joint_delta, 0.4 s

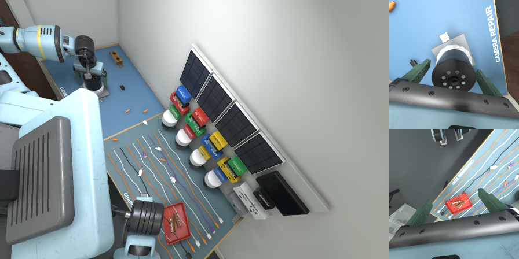R joints 148 21 -86 101 -63 97 -97, 430 -46 249, 0 0 -100, 0 100 0, 110. L joints 111 139 -81 126 -83 86 -105, 143 593 90, 0 1 -100, -100 3 0, 108. Torso joints 329. Base. Camera 385 -59 940, 29 45 -84, 95 -2 32

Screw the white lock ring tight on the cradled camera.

R499500500499499500499500 L461471690480611619545500 B500500500
